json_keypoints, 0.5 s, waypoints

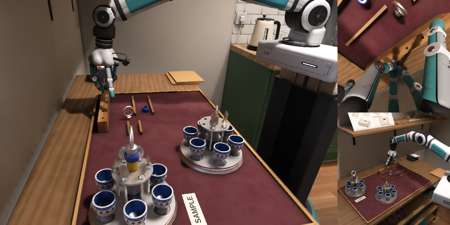R 772 -259 109, 10 -3 -99, 96 -26 11, 3, tips 0 -10 147, 106 -35 135, 7 8 147, -6 7 149, -107 -35 134. Base. Camera 937 601 431, -42 -79 -45, -89 45 4
{"arm": {"points": [760.2, -255.2, 228.8, 761.2, -255.5, 108.3, 783.5, -261.6, 110.7], "thumb": [0.0, -9.7, 147.0], "index": [106.5, -34.8, 134.9], "middle": [7.1, 7.5, 147.3], "ring": [-5.9, 6.8, 148.8], "little": [-107.3, -35.1, 134.2]}, "base": [0.0, 0.0, 0.000]}

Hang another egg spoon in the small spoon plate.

{"arm": {"points": [760.8, -255.1, 252.3, 763.3, -255.7, 131.9, 782.5, -261.0, 134.0], "thumb": [0.0, -4.0, 144.1], "index": [100.1, -32.4, 139.5], "middle": [3.6, 3.9, 144.9], "ring": [-0.8, 1.5, 145.3], "little": [-100.3, -32.3, 139.5]}, "base": [-0.1, 0.1, 0.000]}
